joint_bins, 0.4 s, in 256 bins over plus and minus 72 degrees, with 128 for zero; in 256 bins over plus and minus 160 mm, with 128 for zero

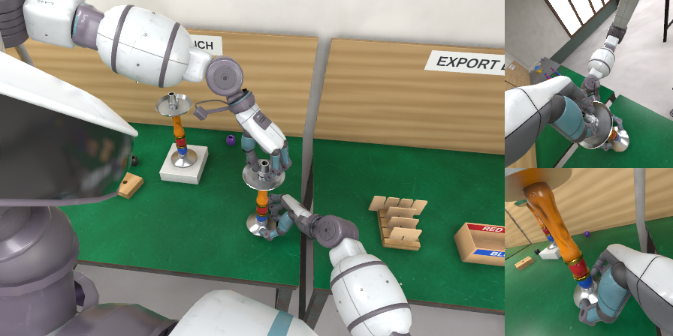R joints 39 38 -38 102 79 -42 16, 604 -26 21, -27 72 -64, 93 36 1, 37, tips 23 18 142, 22 98 144, 9 54 93. L joints 129 36 -117 109 122 -38 -44, 602 -22 251, 2 0 -100, 12 99 0, 21, tips 22 -37 153, 34 -77 154, 8 -79 155. Torso joints 482. Base. Camera 56 -215 865, 64 26 -73, 39 -92 1

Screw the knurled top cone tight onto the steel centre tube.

128 128 128 128 128 128 128 73 128 128 128 128 128 128 128 128 128 115 116 144 106 143 77 59 12 128 128 128 128 128 128 128 128 128 128 128 128 128
